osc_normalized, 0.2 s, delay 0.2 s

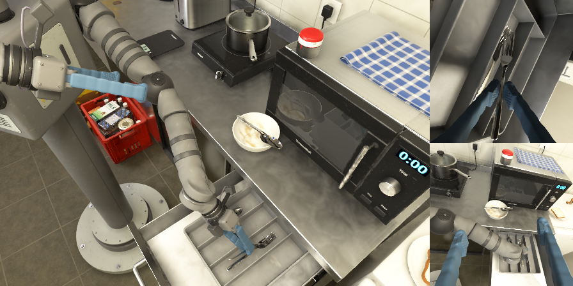R 419 -110 1283, 60 59 -54, 80 -49 36, 124. L 722 -172 783, 65 -15 -75, 72 -20 67, 7. Camera 726 -475 1660, -20 59 -79, 95 31 -1

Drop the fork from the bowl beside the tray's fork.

[0.000, 0.000, 0.000, 0.000, 0.000, 0.000, -1.00, 0.000, 0.000, 0.000, 0.000, 0.000, 0.000, 0.68]
